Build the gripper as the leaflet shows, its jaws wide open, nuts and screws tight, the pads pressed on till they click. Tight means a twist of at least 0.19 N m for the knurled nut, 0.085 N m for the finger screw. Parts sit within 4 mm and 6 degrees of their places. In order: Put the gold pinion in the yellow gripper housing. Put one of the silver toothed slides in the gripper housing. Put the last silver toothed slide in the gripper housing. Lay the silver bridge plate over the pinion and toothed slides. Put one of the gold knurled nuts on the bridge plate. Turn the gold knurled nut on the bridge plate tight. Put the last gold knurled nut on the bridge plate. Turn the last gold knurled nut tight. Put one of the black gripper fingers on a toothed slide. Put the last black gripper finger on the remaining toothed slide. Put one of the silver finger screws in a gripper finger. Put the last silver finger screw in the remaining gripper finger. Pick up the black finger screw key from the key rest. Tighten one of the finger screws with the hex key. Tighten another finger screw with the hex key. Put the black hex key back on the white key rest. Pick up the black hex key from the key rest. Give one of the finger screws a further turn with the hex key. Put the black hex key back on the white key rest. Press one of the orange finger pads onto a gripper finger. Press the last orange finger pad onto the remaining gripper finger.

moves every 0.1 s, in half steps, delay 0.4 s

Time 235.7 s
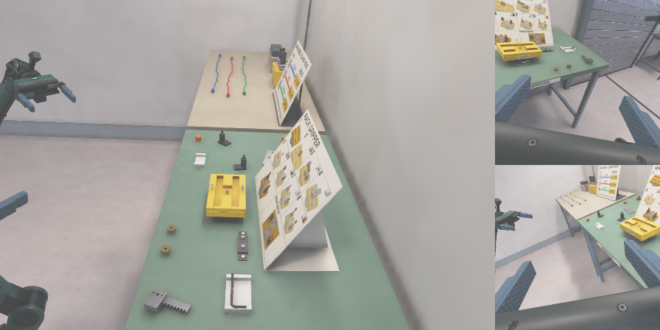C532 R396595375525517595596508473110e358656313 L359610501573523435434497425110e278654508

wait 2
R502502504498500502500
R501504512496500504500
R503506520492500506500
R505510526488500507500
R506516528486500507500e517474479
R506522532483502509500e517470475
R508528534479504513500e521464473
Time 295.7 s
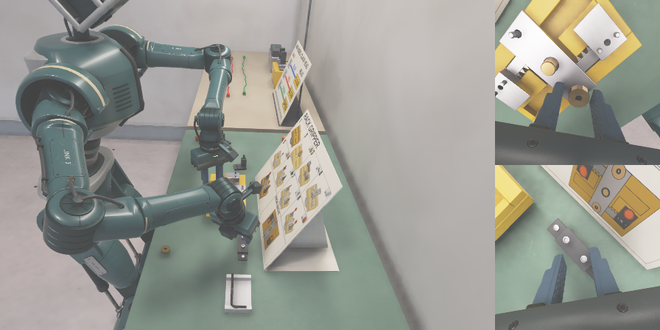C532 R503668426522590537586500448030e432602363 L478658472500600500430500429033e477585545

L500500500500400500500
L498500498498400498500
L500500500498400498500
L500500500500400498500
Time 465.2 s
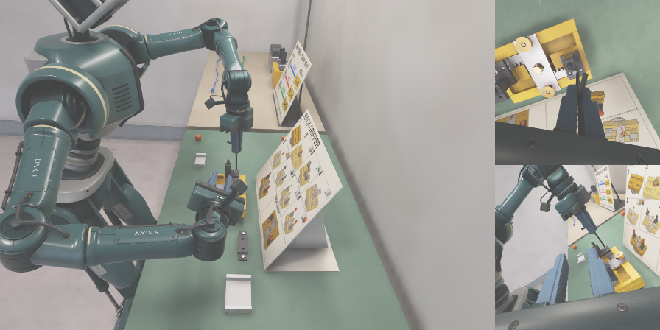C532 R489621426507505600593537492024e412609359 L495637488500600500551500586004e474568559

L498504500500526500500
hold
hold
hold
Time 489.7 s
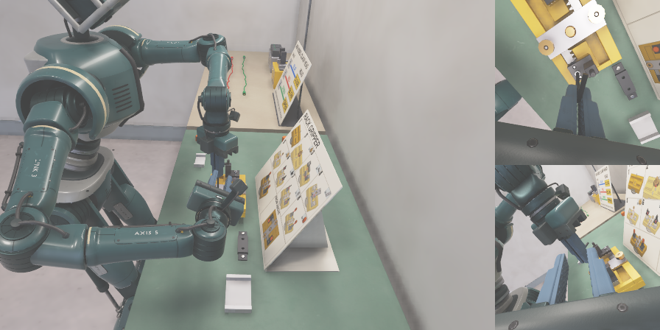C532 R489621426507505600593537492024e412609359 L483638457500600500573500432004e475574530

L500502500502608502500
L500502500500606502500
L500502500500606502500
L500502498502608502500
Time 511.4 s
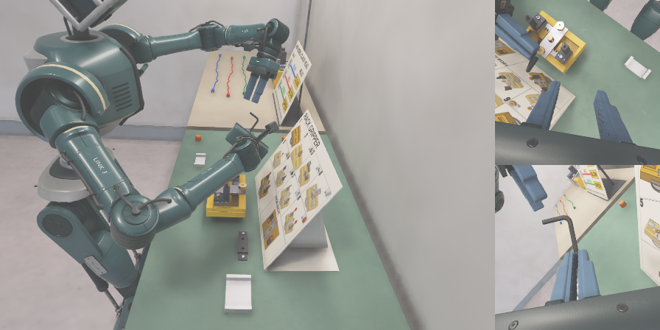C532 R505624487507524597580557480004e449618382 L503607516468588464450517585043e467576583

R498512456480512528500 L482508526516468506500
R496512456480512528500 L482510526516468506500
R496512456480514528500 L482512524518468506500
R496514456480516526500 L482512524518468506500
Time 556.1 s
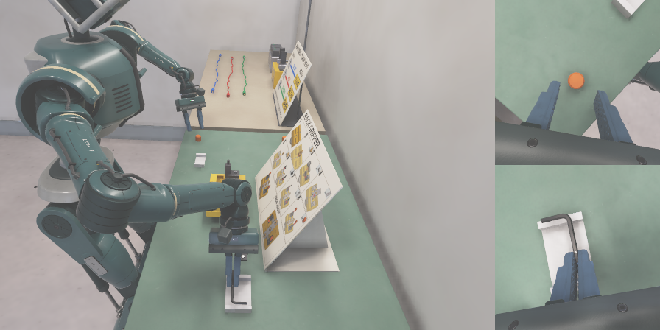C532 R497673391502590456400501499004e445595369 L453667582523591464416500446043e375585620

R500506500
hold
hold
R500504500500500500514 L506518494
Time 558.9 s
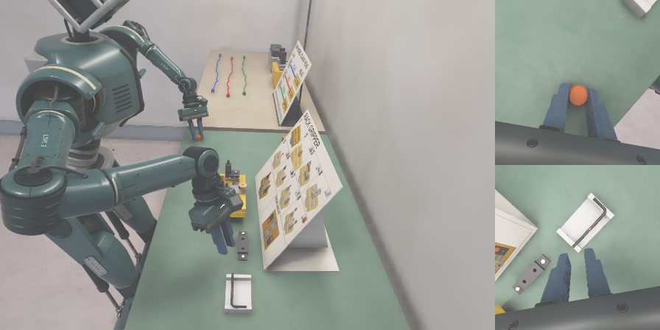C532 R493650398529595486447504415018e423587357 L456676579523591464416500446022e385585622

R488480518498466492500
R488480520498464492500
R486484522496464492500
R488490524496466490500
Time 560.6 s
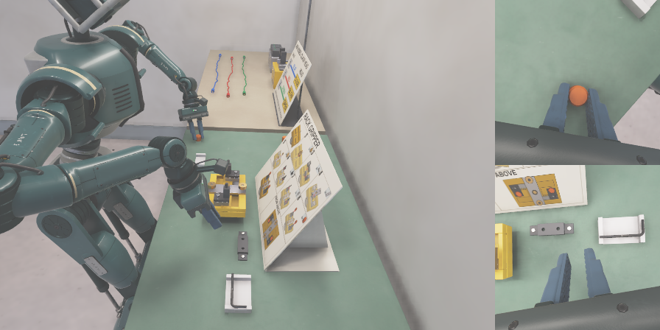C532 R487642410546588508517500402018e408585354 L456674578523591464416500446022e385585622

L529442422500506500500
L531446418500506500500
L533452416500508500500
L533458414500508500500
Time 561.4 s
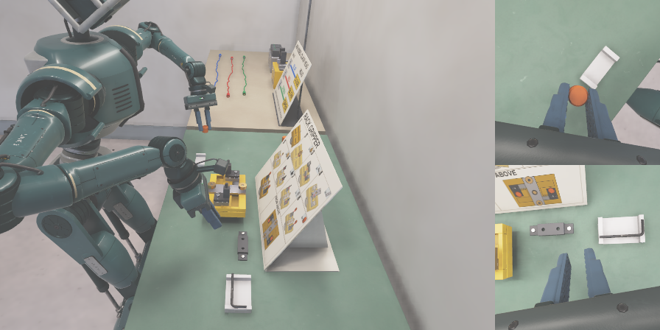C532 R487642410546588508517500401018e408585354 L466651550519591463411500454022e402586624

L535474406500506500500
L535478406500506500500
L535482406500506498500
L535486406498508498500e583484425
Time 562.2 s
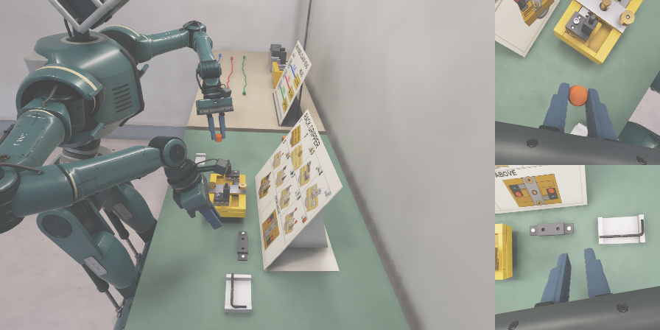C532 R487642410546588508517500401018e408585354 L481639509515591462407500462022e451579604

L512518466
L504512488
L502504498
hold
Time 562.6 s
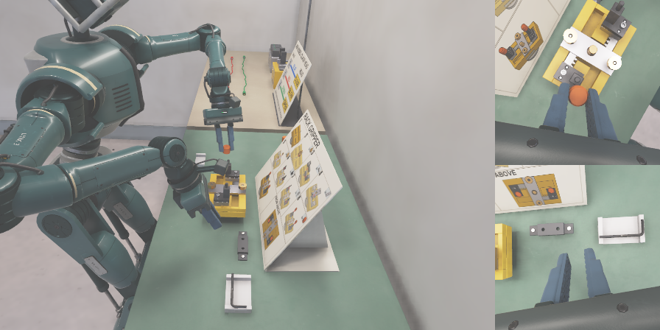C532 R487642410546588508517500401018e408585354 L488639488513591461406499467022e467579583

hold
L500500500
hold
L500506502
L502510504
L502512502
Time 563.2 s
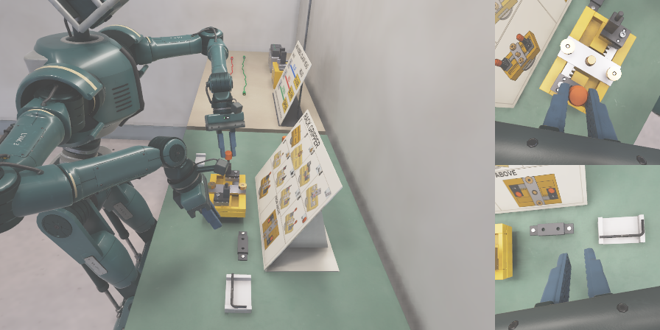C532 R487642410546588508517500402018e408585354 L489641487514591460406500467022e468580581

L500512500
L498514500
L500516500e502500496
L500516500
L500516500
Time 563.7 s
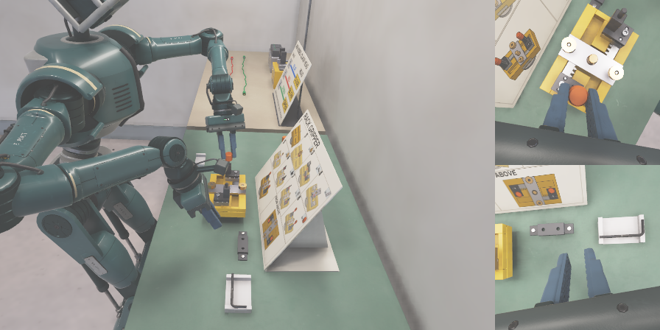C532 R487642410546588508517500401018e408585354 L489643487513591460406499467022e468581582

L500512500
hold
hold
L500506500
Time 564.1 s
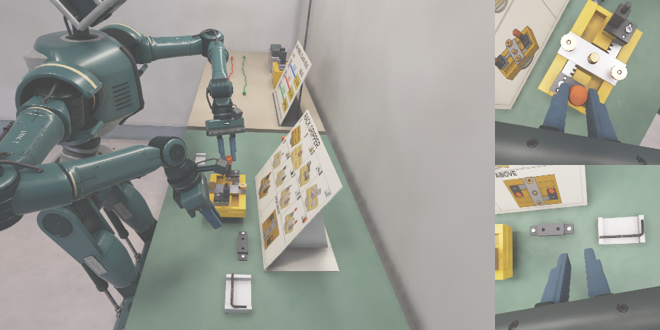C532 R487641410546588508517500401018e408584354 L489646487514591460406500467022e469581581

L500502500
L502500500
L502496500
hold
L500496500
hold
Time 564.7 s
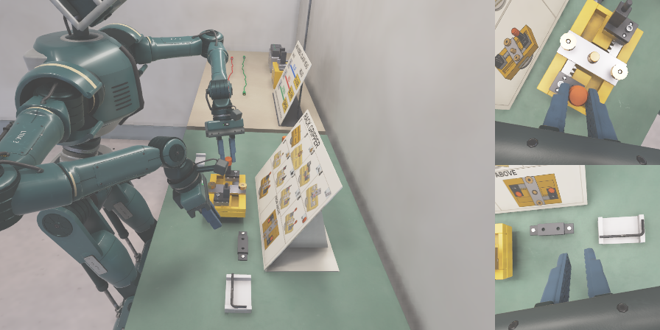C532 R487642410546588508517500402018e408584354 L489646487514590460406500467022e468582581

L500496500500502498500
hold
hold
L500496500500500498514
L500496500500500498512
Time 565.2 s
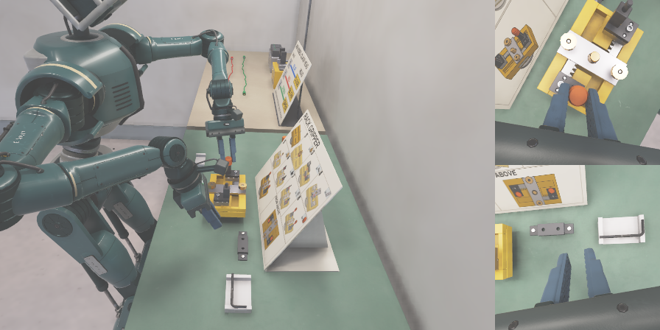C532 R487642410546588508517500402018e408584354 L489646487513591460406499467022e469582581

L500500500500500500500
hold
L500498500
L498480502
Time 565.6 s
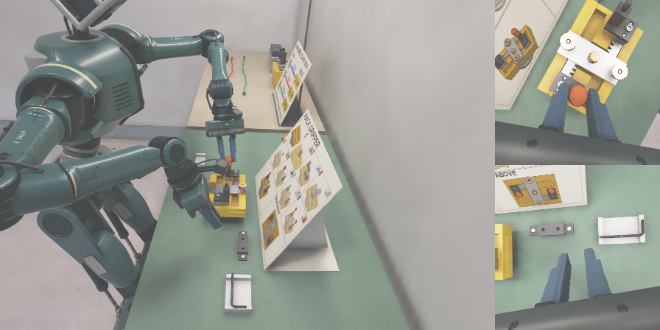C532 R487642410546588508517500402018e408584354 L489646487514591460405500468027e469581581

L502462508500498500510
L518456536502488500500
L533460568502480500500
L541468588502474500500
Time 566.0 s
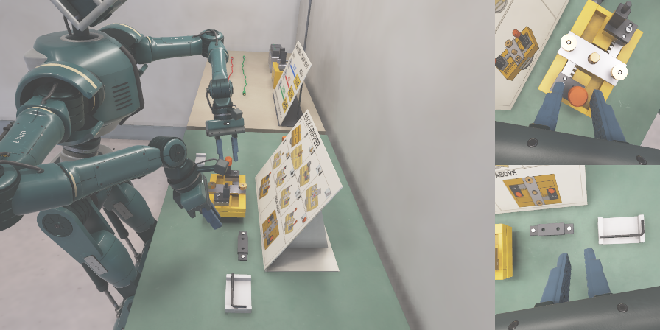C532 R487642410546588508517500401018e408584354 L489645487514591460405500468034e469581581

L543476592502472500500
L543484594504474498500e456486554
L545492596502474498500
L547498598502472498500
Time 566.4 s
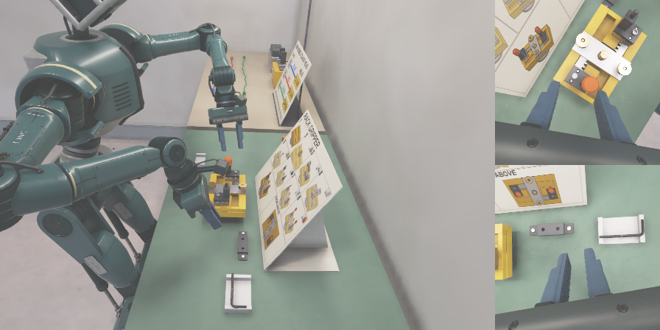C532 R487642410546588508517500402018e408584354 L493637495517591462408500460044e465577588

L547504598502472498500
L545508596500474498500
L545512596500474496500
L545516594500472496500
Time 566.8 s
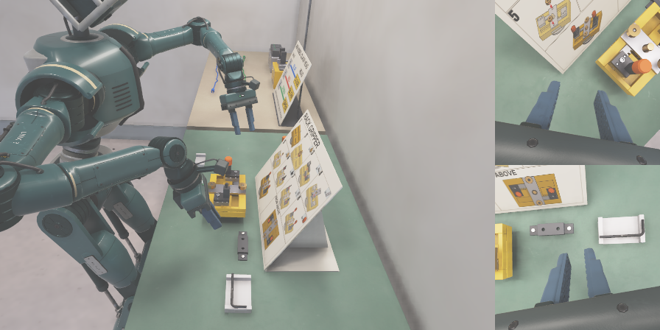C532 R487642410546588508517500402018e408584354 L503633516525591468418502442044e455575600

L547522594498472496500e470506522
L547528592498474494500
L545530590498474494500
L543538586496474494500
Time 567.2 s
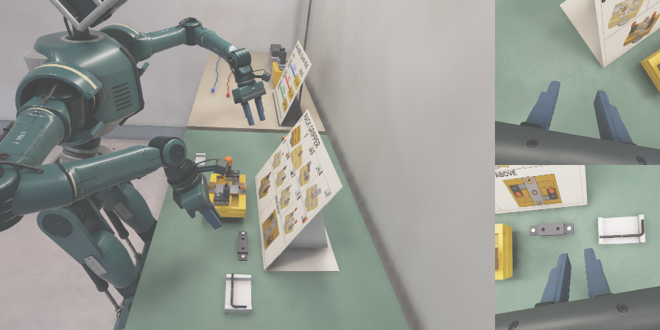C532 R487642410546588508517500402018e408584354 L513634538533591474432503427044e446578608

L543546584496474494500
L543554580496474494500
L541562574496474492500
L537570564496474492500e510522492
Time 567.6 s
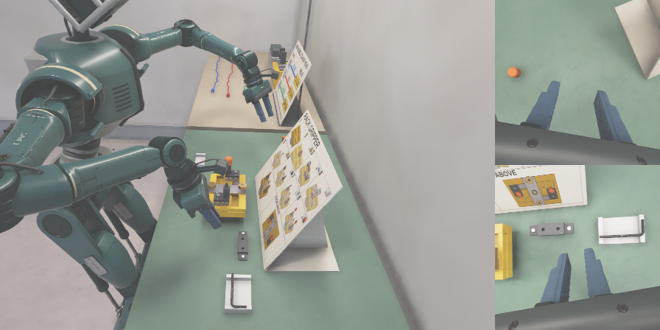C532 R487642410546588508517500402018e408585354 L524640558541589480449504414044e441580612

L534572554496476492500e516522488
L526562538496482494500
L518546522496488494500
L510522510498492496500
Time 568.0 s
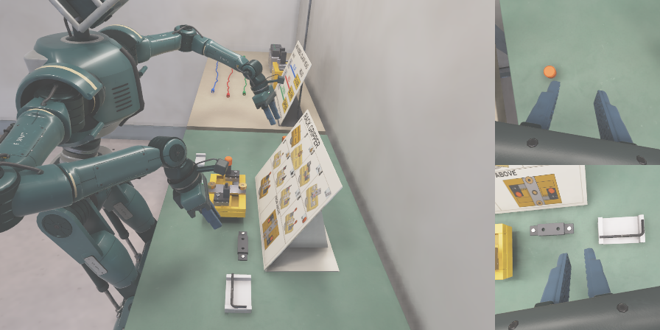C532 R487642410546588508517500401018e408584354 L534654578549586486470502405044e441587612

hold
hold
hold
L506510496
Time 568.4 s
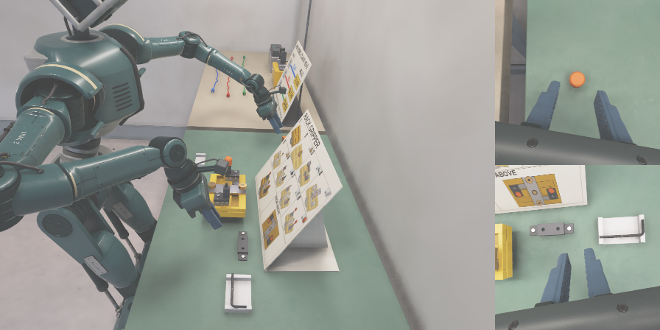C532 R487642410546588508517500402018e408584354 L539665586554584490482500402044e443591610

L512520492
L516528492
L520530494
L518528496500502500500
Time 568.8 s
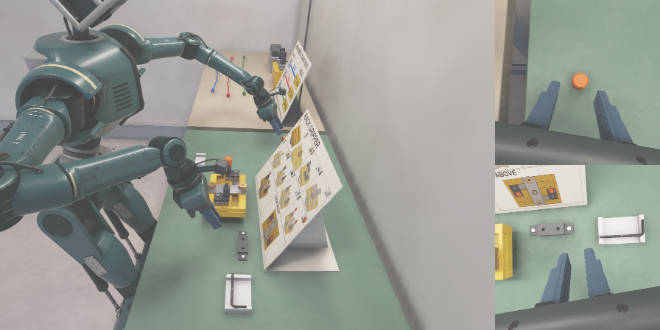C532 R487642410546588508517500402018e408584354 L539666586554583491483500401044e443591609

L514524496
L508512498
hold
hold
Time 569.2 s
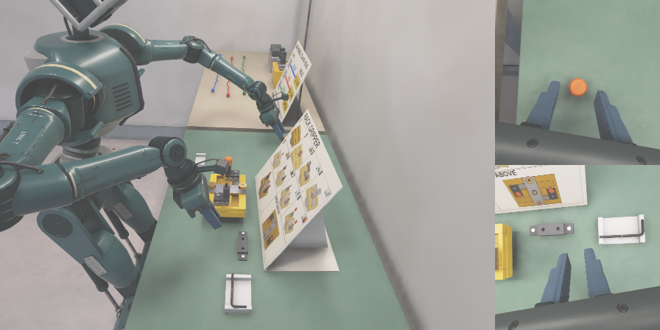C532 R487642410546588508517500401018e408584354 L543673584554584490483500401044e448595605

L500500502500500500460
L502500500500500500460
L500500500500500500460
L500500500500500500466
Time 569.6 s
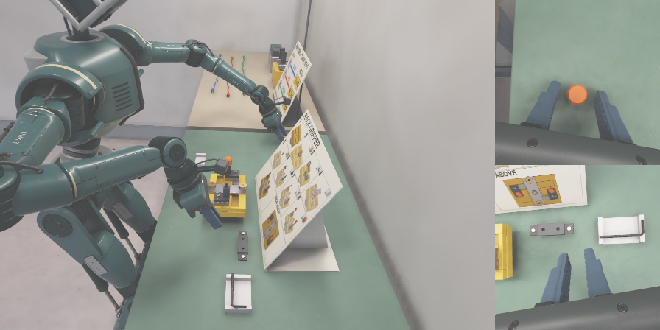C532 R487642410546588508517500402018e408584354 L545675584554583490482500402044e450596604

hold
hold
hold
hold
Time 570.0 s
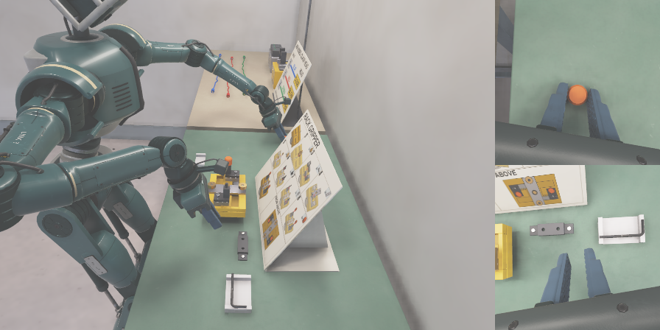C532 R487642410546588508517500402018e408584354 L545675584554583490482500402022e450596604

L496482490500502500500
L490464476500504500500
L480450456500508502500
L473446436502514504500
L469446424502516502500
L465450416500514502500e496468506
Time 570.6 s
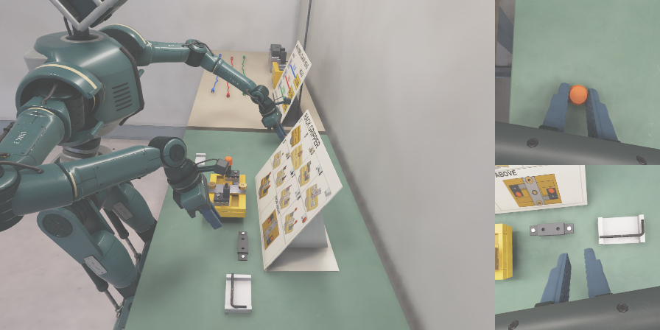C532 R487642410546588508517500402018e408584354 L545674583554583490482500402022e449596604

L463454414500514504500
L463458412500516504500
L463464410500516502500
L463466408500516502500
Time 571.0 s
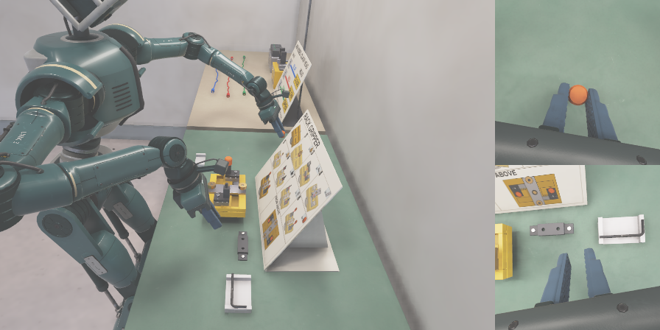C532 R487642410546588508517500401018e408584354 L539662570552584486473501404022e447590607

L461468406500516502500
L461470406500516502500
L461474406500516500500e528486474
L461476406500516500500e532484468
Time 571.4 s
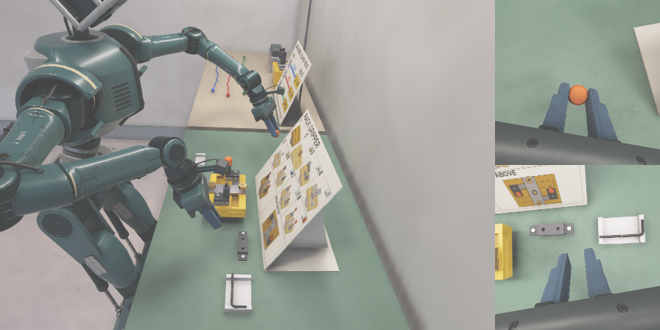C532 R487642410546588508517500401018e408584354 L531653551549585481462500407022e448585606

L461478406498516500500e534488462
L461480406498514500500
L461480406498514500500
L459480404498516500500
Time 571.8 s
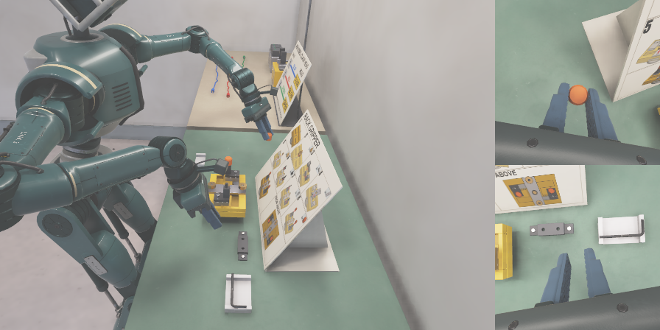C532 R487642410546588508517500402018e408584354 L522646530545586475451501413022e453582602

L459484402498516500500e538488442
L461488404500516500500
L461488404500516498500
L459490404498516498500
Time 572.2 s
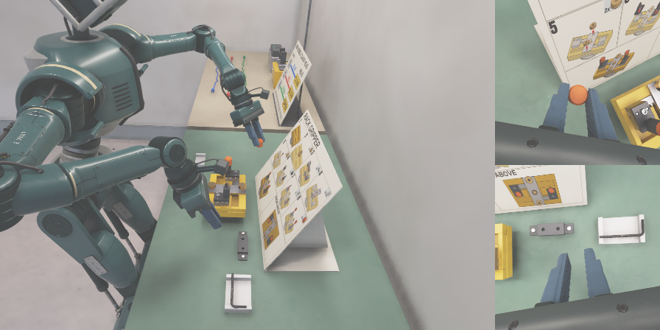C532 R487642410546588508517500402018e408584354 L513641509542585469442500419022e461580593

L459492404498516498500
L459496404498516498500e527500420
Re498498500 L461500406498514498500e521500420
L463504414496514498500e515502426
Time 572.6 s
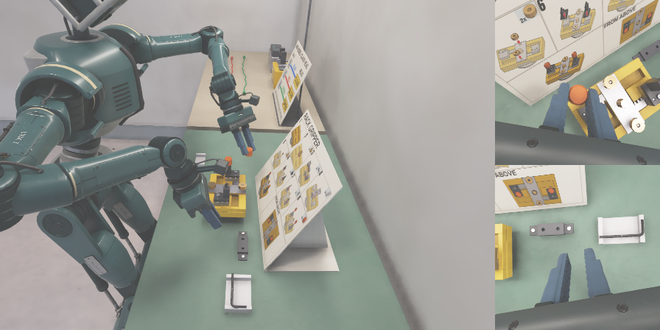C532 R487642410546588508517500401018e408584354 L504638487539585464432500427022e469579579

Re498504500 L473512436498510500500e508510446
L484514462498506500500
L492510484
hold
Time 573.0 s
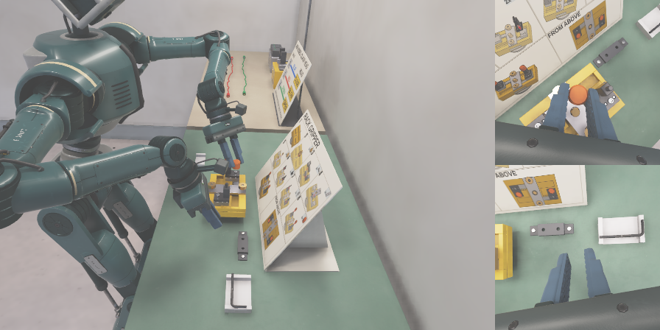C532 R487642410546588508517500401018e408585354 L494637464535584458423500436022e476579558

hold
L496504500
L494510500
L496512500
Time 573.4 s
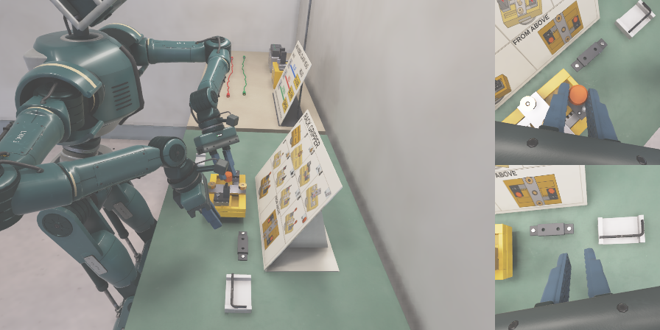C532 R487642410546588508517500401018e408584354 L491639456533583456421499439022e477581554

L498512500
L500512500
L500510500
L500512500
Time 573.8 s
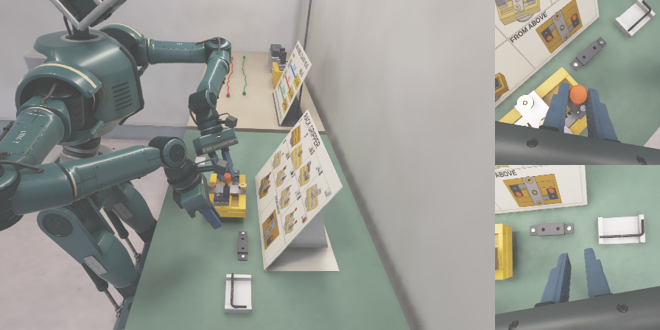C532 R487642410546588508517500402018e408584354 L490641456533583456421499439022e477582554

L500518498
L498518498
L498516498
L498512500500502500500
